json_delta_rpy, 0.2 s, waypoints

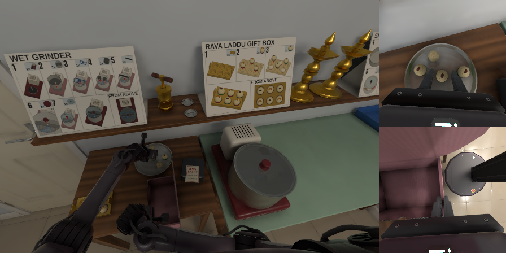R 273 108 873, 1 -21 -98, -100 -4 0, 5. L 652 135 864, 51 -19 -84, -34 -94 0, 43. Base. Head -9 46. Camera 135 -10 1601, 69 -11 -72, -15 -99 0

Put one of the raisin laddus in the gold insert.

{"right": {"position": {"x": 0.1, "y": -0.2, "z": 0.0}, "grip": 0.00}, "left": {"position": {"x": 1.0, "y": -0.2, "z": -1.2}}, "base": {"forward": 0.0, "left": -0.1, "turn_left": 0.0}}
